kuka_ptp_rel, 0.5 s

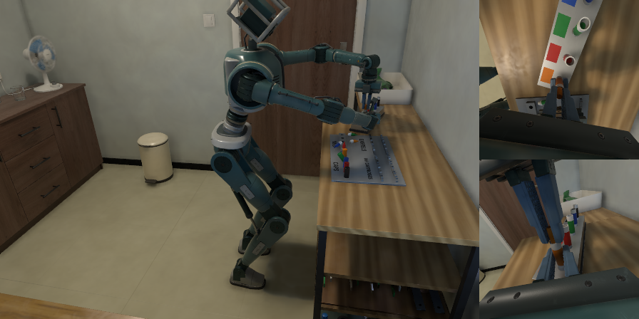R joints 75 8 -106 58 8 33 -112, 542 160 879, 6 97 -22, 100 -7 0, 16. L joints 91 31 -91 79 -89 90 120, 541 158 925, 0 0 -100, 95 -32 0, 10. Torso joints 352. Base. Camera 260 -1519 1486, -18 87 -45, 98 18 -5

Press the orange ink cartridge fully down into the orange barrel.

R: PTP_REL {A1 -0.01, A2 -0.03, A3 -0.01, A4 -0.07, A5 0.00, A6 0.04, A7 0.01}
R: GRIP(0.0)
L: PTP_REL {A1 0.74, A2 -0.02, A3 0.43, A4 -0.11, A5 0.48, A6 0.93, A7 -0.07}
L: GRIP(0.2)
SET_base({forward 0.1, left -0.2, turn_left -0.04})
